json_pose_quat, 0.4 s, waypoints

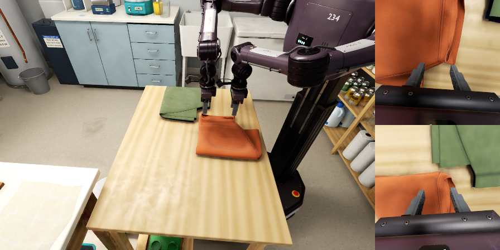R 434 -224 901, 0 0 -100, -55 -84 0, 52. L 318 -145 901, 0 0 -100, -54 -84 0, 52. Base. Camera 895 420 1505, -36 -64 -68, -87 49 1
{"right": {"position": [0.434, -0.224, 0.901], "rotation": [0.001, 0.958, -0.286, 0.000], "gripper": 0.052}, "left": {"position": [0.318, -0.145, 0.901], "rotation": [0.001, 0.959, -0.284, 0.000], "gripper": 0.052}, "base": [0.000, 0.000, 0.000]}

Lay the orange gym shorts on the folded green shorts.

{"right": {"position": [0.458, -0.187, 0.929], "rotation": [0.003, 0.958, -0.286, -0.001]}, "left": {"position": [0.339, -0.106, 0.929], "rotation": [0.004, 0.959, -0.284, -0.001]}}
